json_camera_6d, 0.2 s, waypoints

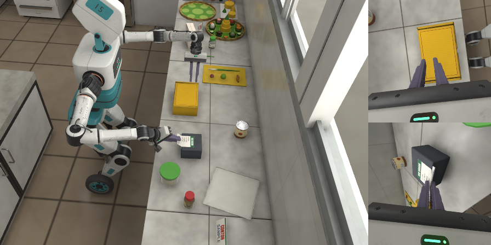R -35 89 1750, 62 15 77, -73 47 50, 5. L 57 -260 1992, -6 89 44, -100 -7 0, 21. Base. Camera 1434, 5 -68 -73
{"right": {"position": [-0.035, 0.089, 1.750], "rotation": [0.284, 0.873, -0.397, -0.730, 0.465, 0.501], "gripper": 0.005}, "left": {"position": [0.057, -0.260, 1.992], "rotation": [-0.031, 0.441, -0.897, -0.997, -0.072, -0.001], "gripper": 0.021}, "base": [0.000, 0.000, 0.000]}

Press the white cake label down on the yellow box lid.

{"right": {"position": [-0.033, 0.090, 1.751], "rotation": [0.284, 0.872, -0.398, -0.730, 0.466, 0.501], "gripper": 0.000}, "left": {"position": [0.060, -0.260, 1.993], "rotation": [-0.031, 0.441, -0.897, -0.997, -0.072, -0.001], "gripper": 0.021}, "base": [0.000, 0.000, 0.000]}
